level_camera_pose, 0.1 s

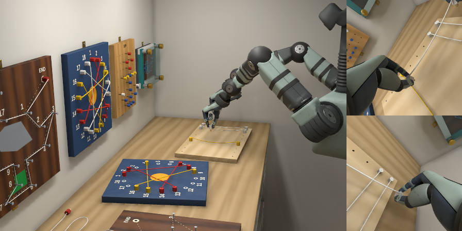R 197 572 2080, 1 100 0, -89 1 45, 2, tips 12 29 105, 13 49 106, 6 37 53, -8 36 47. L 157 576 1880, -1 100 0, 89 1 -46, 1, tips 12 -30 105, 13 -50 106, 6 -38 52, -8 -35 47. Base. Camera 1482, 0 27 96, 100 1 0
R549643770501600500411501545002t500500500i500500500m500500500r500500500 L539644720499600500589501454001t500500500i500500500m500500500r500500500 B500500500

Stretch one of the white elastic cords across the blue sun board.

R546643770500600500410500543000t502516494i502486494 L541644720500600500590500456000t501485495i502514495
